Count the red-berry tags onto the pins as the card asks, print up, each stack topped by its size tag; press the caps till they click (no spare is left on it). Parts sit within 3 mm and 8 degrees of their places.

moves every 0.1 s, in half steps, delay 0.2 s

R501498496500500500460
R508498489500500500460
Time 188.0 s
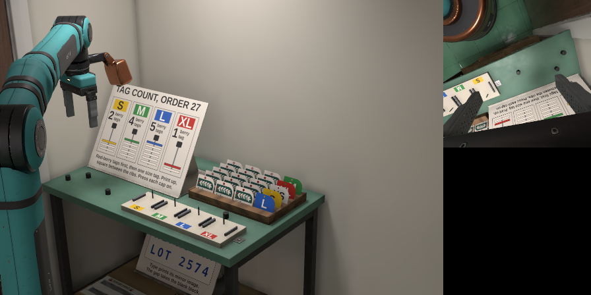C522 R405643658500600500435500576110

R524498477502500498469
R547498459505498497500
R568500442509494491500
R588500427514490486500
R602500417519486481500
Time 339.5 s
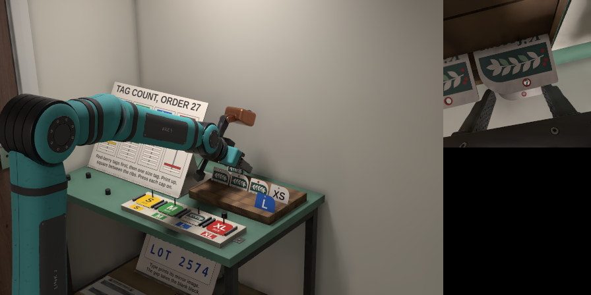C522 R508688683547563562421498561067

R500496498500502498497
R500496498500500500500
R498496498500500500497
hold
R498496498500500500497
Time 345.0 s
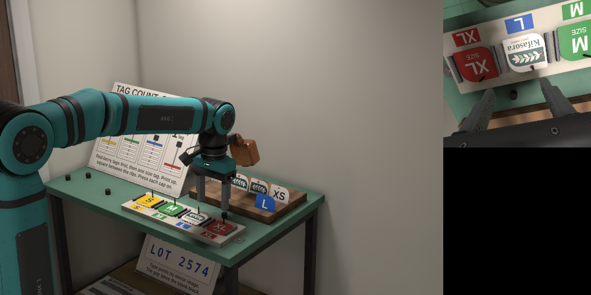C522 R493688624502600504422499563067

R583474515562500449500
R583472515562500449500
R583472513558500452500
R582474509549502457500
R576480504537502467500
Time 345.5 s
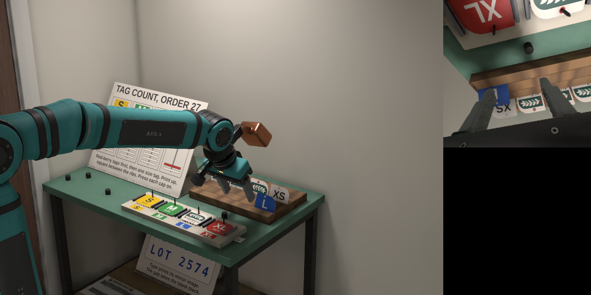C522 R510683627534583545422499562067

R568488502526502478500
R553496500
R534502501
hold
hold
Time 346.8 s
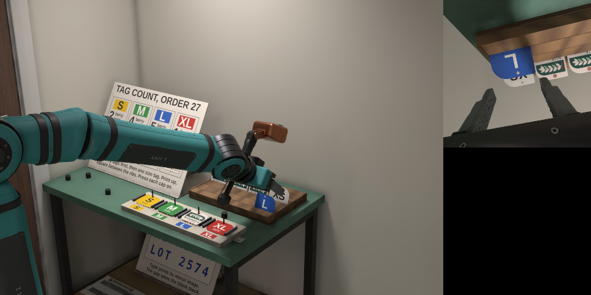C522 R526681629548563561422500562067

R493532495
R493532495
R495524495
R495516495
hold
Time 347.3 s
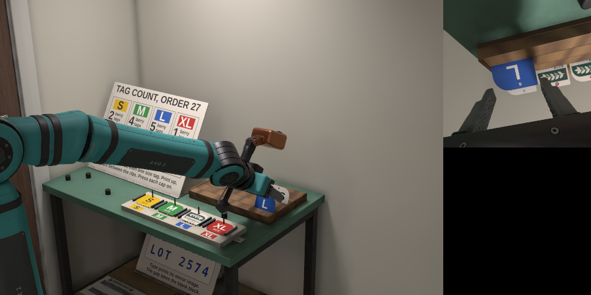C522 R525686628549563560422500563067

R498502498500500500497
hold
R500498500500500500497
hold
R498496500500500500497
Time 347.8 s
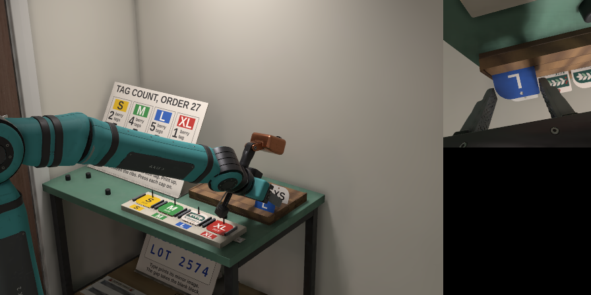C522 R525688628549563560422500563061

hold
R498498498500500500497
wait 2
R500490500
R502484502
R503472505
R507464509
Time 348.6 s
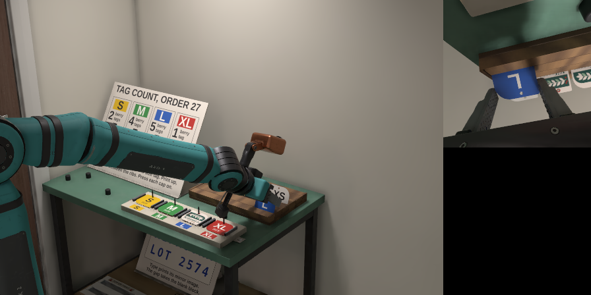C522 R525687628549563560422500563060

R508454511
R506448513
R490448511495500503500
R469456507489500508500
R445474502477500519500
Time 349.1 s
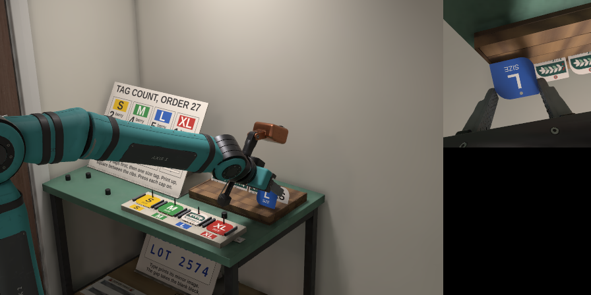C522 R526680630549564560422500563060

R426494493465500529500
R417510485454500537500
R414520479447500542500
R413524476442500546500
R413526476440500547500
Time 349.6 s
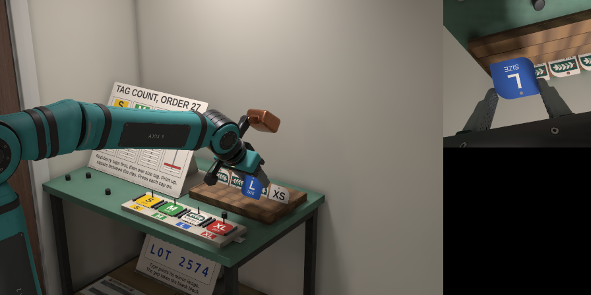C522 R514677630536582545422500563060

R411526474440500549500
R411526474440500549500
R409526476444500546500
R413528476451500541500
R420528482463500531500
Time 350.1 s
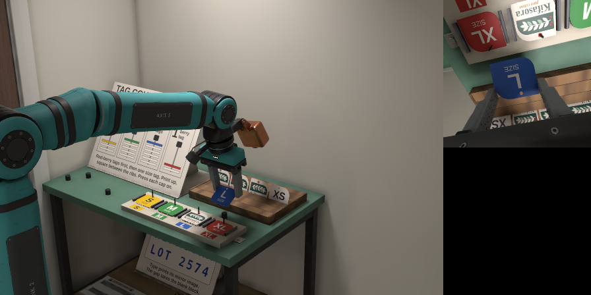C522 R496683625505600506422500563060

R433528486477500521500
R451524490488500512500
R469520493
hold
hold
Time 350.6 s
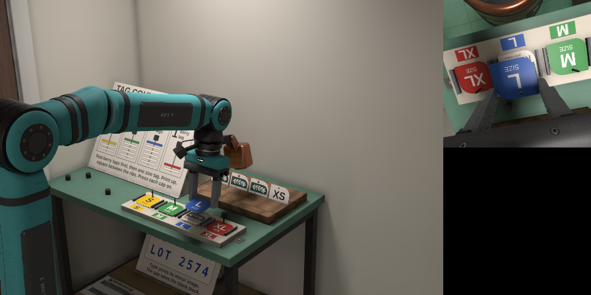C522 R482688622488598485423501563060

hold
hold
R498506498497500504500
R498512498495500505500
R498516498495500505500
R498516498
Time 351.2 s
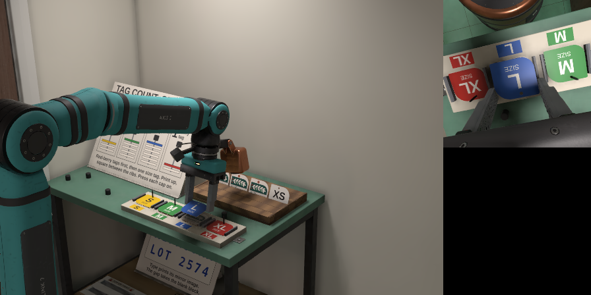C522 R481690622487598484423500563060

R498510498
R498506498500500500506
hold
hold
hold
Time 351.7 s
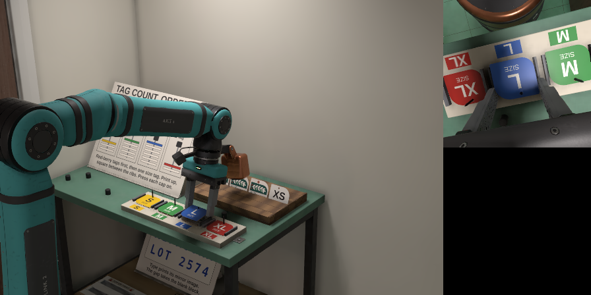C522 R481693622485597482423499563066

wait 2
R481492503500500500464
R458484510500498498500
R426478521507496497500
R402478533513494494500
R380480546524490490500
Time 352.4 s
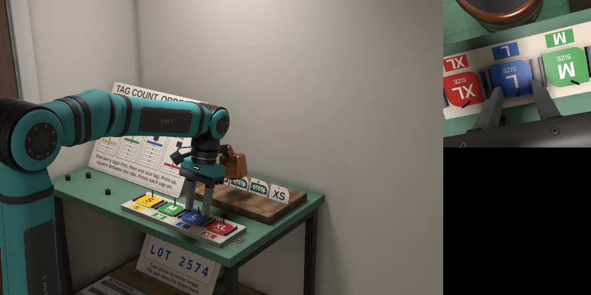C522 R477692623485597482422500563030

R368482559533486485500
R362484566541482482500
R363486572545480481500
R369490575549478481500
R372490580552478480500
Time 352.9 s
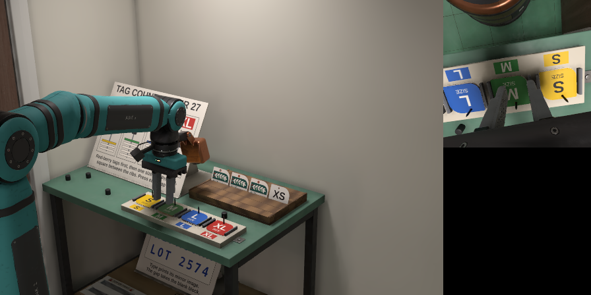C522 R452689634496600500417497555030

R374492582554476480500
R376492584554476478500
R377492588554476478500
R379494593554476480500
R378494597552476480500
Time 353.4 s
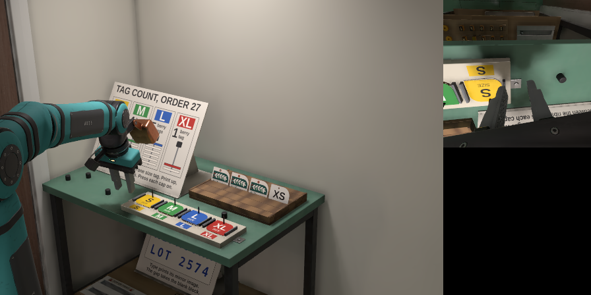C522 R426687650509593535408494538030

R377496601549478481500
R376500606545478483500
R378502609541480484500
R387506606532484489500
R398508598523488493500
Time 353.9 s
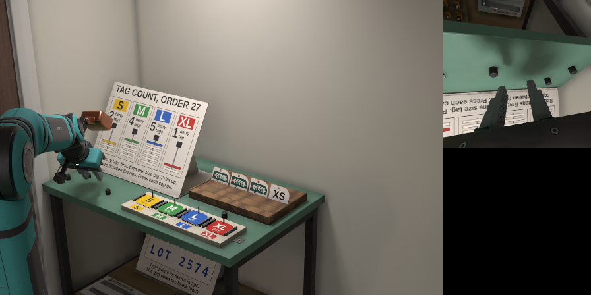C522 R402687671514574565403498522030

R421512581
R442514564
R463510545
R478506527
R488504512502500500500
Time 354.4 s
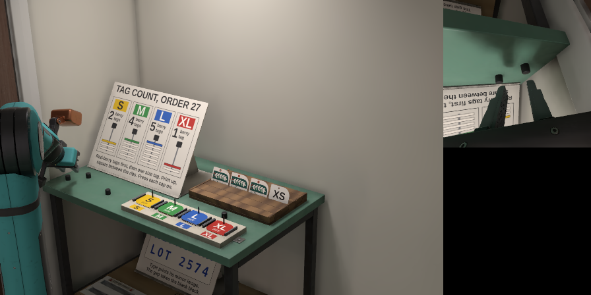C522 R385690689513565575401500516030

hold
hold
hold
hold
R502508498
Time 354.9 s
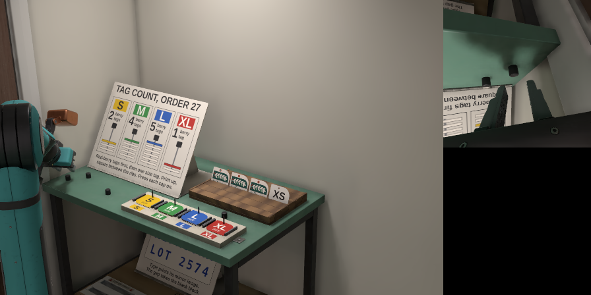C522 R382691692512565575401500516030

R502520498
R500528498
R500528498
R500520498
R500512498
hold
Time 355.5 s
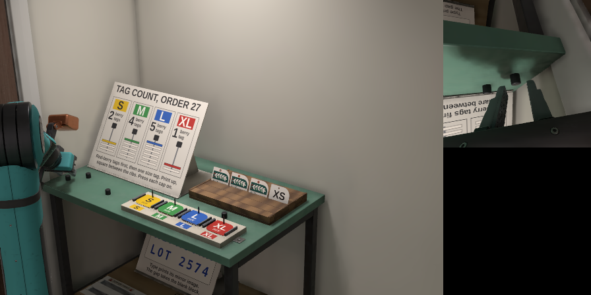C522 R383695692512565575401500516030

R498502498502498500476
hold
hold
R500496498500500500500
hold
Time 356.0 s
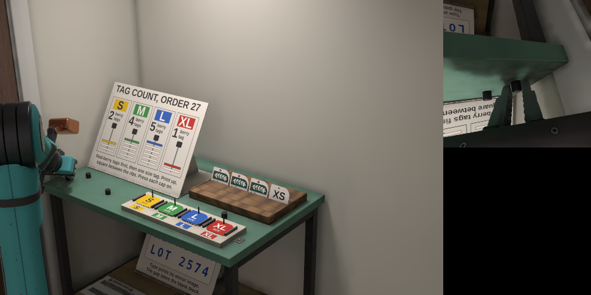C522 R383697692512564576401500516014

hold
hold
R499488496
R501476496
R512464488
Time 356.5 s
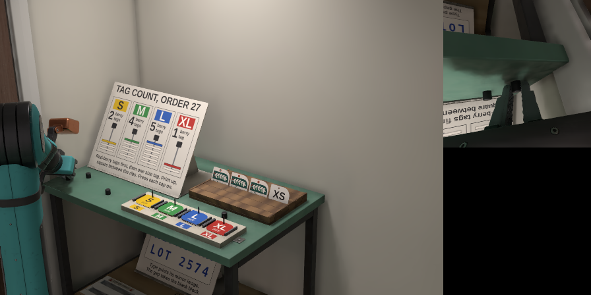C522 R383697692512564576401500516014

R530456478500504500500
R556454464500508500500
R579458449500514500500
R601464437500522500500
R613470426500530498500
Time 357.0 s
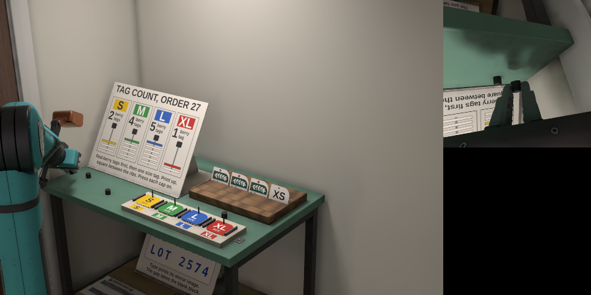C522 R390689687514564575402500519014

R622476420500536498500
R626480418500540498500
R628486418500540498500
R628490416498540498500
R628492416498538498500
